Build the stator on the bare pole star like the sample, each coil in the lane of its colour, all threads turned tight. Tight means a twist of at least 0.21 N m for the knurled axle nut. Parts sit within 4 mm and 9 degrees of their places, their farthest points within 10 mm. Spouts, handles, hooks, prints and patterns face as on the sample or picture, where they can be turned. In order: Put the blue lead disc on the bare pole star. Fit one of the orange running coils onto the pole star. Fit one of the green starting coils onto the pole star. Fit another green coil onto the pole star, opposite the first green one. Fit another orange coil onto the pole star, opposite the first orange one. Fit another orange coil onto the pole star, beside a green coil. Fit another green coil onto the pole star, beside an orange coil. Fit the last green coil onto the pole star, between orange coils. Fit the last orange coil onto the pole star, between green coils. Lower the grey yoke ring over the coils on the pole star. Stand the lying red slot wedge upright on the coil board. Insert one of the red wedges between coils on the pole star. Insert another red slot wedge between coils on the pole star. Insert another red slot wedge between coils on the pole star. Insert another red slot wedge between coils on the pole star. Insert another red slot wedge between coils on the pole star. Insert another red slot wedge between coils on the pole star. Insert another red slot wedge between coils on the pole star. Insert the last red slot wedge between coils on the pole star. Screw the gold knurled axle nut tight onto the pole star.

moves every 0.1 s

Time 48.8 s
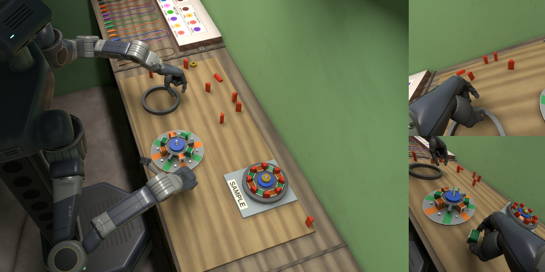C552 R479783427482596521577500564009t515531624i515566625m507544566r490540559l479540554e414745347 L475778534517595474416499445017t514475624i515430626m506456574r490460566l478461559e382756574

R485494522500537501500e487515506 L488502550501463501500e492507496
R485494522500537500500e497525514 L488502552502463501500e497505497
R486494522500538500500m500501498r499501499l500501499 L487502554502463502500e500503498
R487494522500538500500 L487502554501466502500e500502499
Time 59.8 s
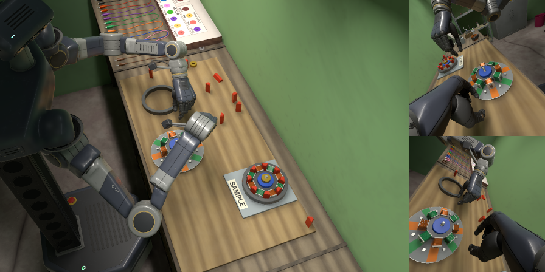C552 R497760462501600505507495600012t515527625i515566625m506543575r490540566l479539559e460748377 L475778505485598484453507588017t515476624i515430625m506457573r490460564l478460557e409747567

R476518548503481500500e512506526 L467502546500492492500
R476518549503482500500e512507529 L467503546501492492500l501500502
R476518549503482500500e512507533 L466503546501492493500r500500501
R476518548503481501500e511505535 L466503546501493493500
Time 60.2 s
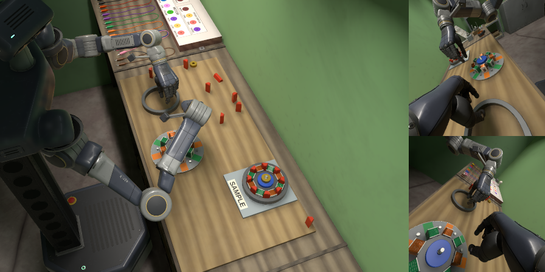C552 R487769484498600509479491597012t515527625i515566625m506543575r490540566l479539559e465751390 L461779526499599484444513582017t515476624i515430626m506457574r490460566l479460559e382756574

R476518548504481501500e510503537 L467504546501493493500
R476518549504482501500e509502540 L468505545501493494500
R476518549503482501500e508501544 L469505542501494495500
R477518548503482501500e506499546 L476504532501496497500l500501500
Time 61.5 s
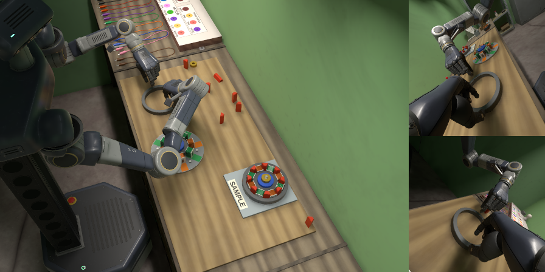C552 R469782521489598514437482575012t515527625i515566625m506543575r490540566l479539559e470750425 L445782549512598486437518575016t515475624i515431626m506457574r490460566l479461559e354762568

R500509498 L500508499t500498500i500503500
R500515499 L500515498t500495499i500505499r500500499
R499519499499500500500 L500519498501500500500t501489497i501511497m500500497r500500497l500499498
R500517499 L500516499t500497499i500503499m501500500r499500500l500499500
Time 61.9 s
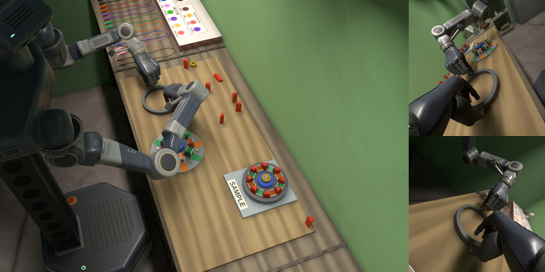C552 R469789521489599513437483575012t515527625i515566625m506543575r490540566l479539559e468753425 L445788549511598487437518575007t515469623i516438624m506456573r490460565l479461559e354765565

R500510499 L500510499t500504501i499496501m500500501r500500501l500500501
R499505499 L500505499i499492502
L499501499
Li500498500
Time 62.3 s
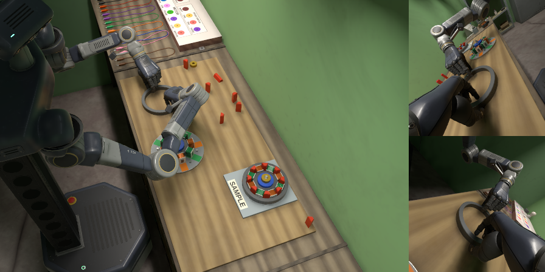C552 R469792521489599513437483576012t515527625i515566625m506543575r490540566l479539559e468754425 L445791549511598487437517576012t515472624i515434625m506456574r490460566l479461560e353766564

hold
Rt500506500i500496500 L500499499t500495500i500504500
R499501498501501500500i500495500 L500500499500500501500
Rt500507500i500495500 L500500499t500495500
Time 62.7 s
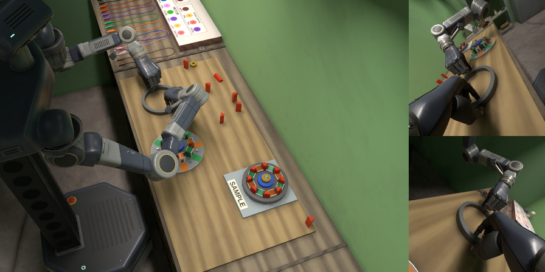C552 R469792520489599513437483576008t515530625i515563625m506543575r490540566l479539559e467754425 L446792549511599487437517575008t515469624i515436625m506456574r490460566l479461560e354766564

Rt500507499i501495500 Lt500496500i500504500
Rt500507499i500495500 Lt500496500i500504500
Rt500506500i500499500 Lt500496500i501505500
R500500499t501505498i501495498 Lt500501500i501505500
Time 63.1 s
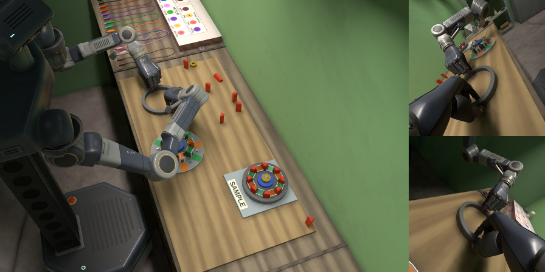C552 R469792520489599513437483576002t515535625i515560626m506543575r490540566l479539559e467754425 L446792549510599487437517575003t515466625i516440626m506456574r490460566l479461560e354766565

Rt502514495i503485495m500500497r500500498l500501498 Lt500496499i501504499
Rt502522490i504477490r500500497l501500497 Lt501486495i502513495m500500498r500499498l500500498
Rt502524490i504475489m501500497r500500497l501501497 Lt502476491i503521491m500500497r500500497l501500497
Rt502524490i503475488m501500497r500500497l501501498 Lt503474489i504523489m500500497
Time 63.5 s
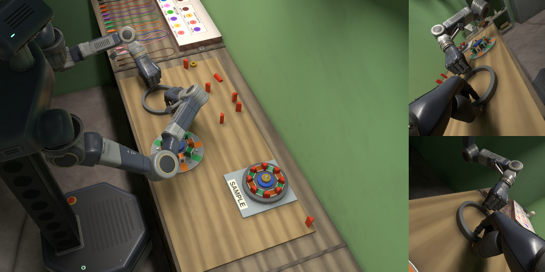C552 R470792521489598513437483576000t516537624i518558625m506543571r490540563l479540556e467754425 L446792549510599487437517576000t515464624i516442625m506456572r490460564l479461557e354766565

Rm500500497r500500497l501500498 Lm500500497r500500497l501499497
Rm500500497r500500497l500500498 Li505523489m500500497r500500497
R500496499t503524490m500500497r500500497l500500498 L500495498m500500497l500500498
R501490497 L500490496m500500497r500500497l500500498
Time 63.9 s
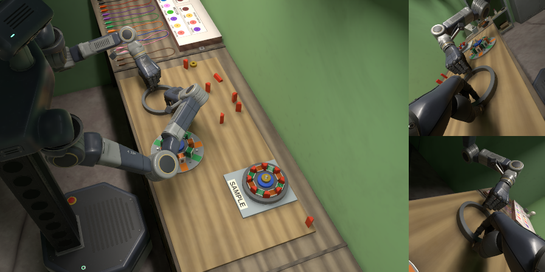C552 R469792520489599513437483576000t515536624i516558625m507544568r490540559l479540554e467754425 L446791549510599487437517575000t516464624i516442625m506456569r491460561l479460555e354766565

R503479488i505476489m500500497r500501497l500501498 L503479487e504493508
R505470476501499500500e508491482 L505470476m500500497r499500497l500499498e509491511
R508468467m500500497l500501498 L508467467500499500500e514492511
R510469462 L510469462m500500497r500499498l500499498e519493511
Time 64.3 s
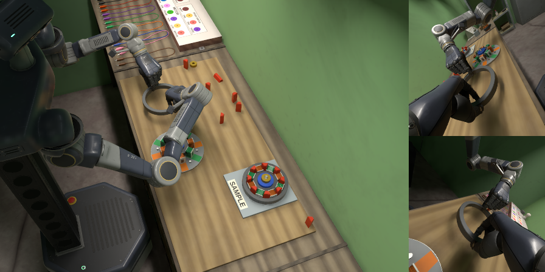C552 R473780509489598514437482575000t514536624i516558625m507544564r490541557l478541552e470752417 L449779538510599487436516575000t516464624i516442625m506456566r490460558l478460552e358763569

R512472460500499501500t504524490m500501498r499501499l500501499 L511473459e522493510
R512477458 L511477457499499499500m500499497l500499499e525493508
R512481457500499500500 L512481456r499499499e529493507
R512485456500499500500r500502499 L512485455500499499500e533494505
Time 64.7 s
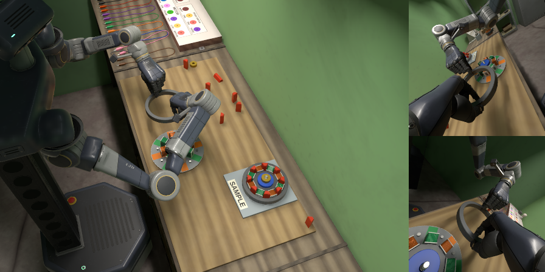C552 R479771491489598514436482575000t515536624i516558625m507545563r490542556l478542551e470750405 L455770519511599487435517574000t516464624i516442625m506455563r490459556l478459551e369759573

R513491455500498500500 L512491454500499500500e536496501
R513496454 L512496453500499500500r500498499e537498497
R513502454 L512501453e536499494
R512506455500499501500 L512506454499499499500e534501490
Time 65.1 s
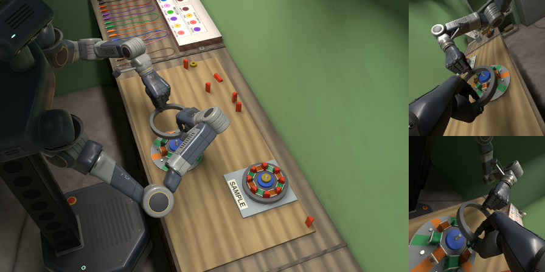C552 R484770473489598514435482574000t515536624i516558625m507545563r490543556l478542551e467751392 L460770501510599487434516574000t516464624i516442625m506455562r490457556l478458551e385758572

R512511457 L511511456e531504486
R511515461500499500500 L510514460500499499500e527506483
R507516473 L507514472e516507486
R503513485 L503512485e506506491
